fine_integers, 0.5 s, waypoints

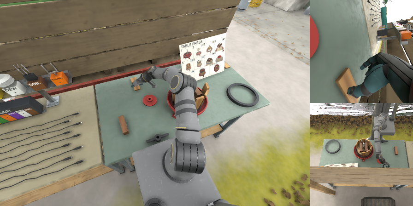R 657 41 56, 52 0 -86, 1 100 0, 35, tips 13 7 105, 12 71 105, 5 37 62. Base. Camera 8 134 748, 54 -20 -82, -34 -94 0
65727,4054,5571,73,25977,-21,3470,1278,671,10471,1249,7144,10530,542,3659,6211,0,0,0

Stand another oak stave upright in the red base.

66196,4184,5608,-54,25913,81,3492,1266,652,10472,1252,7163,10531,543,3660,6222,1,3,1
